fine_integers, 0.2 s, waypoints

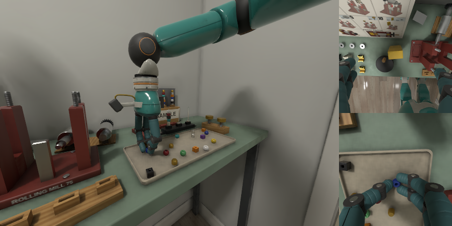R 431 -164 801, 0 0 -100, 100 2 0, 4, tips 0 -12 145, 12 9 146, -12 9 146. L 509 225 1079, 0 0 -100, 0 -100 0, 126, tips 0 75 145, 12 -74 147, -12 -74 147. Base. Head -34 10. Camera 170 -52 944, 81 -55 -18, -56 -83 0
43144,-16392,80054,22001,22418,-36,423,0,-1209,14523,1151,938,14645,-1151,910,14649,50899,22533,107908,31413,2,0,12610,0,7514,14544,1151,-7404,14655,-1151,-7404,14655,0,0,0,-5987,1829

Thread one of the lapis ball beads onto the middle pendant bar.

43152,-16453,79877,21992,22405,-41,0,0,-713,14310,1151,588,14504,-1151,562,14507,50916,22526,107921,31413,2,2,12610,0,7514,14544,1151,-7404,14655,-1152,-7404,14655,-1,0,0,-5979,1830
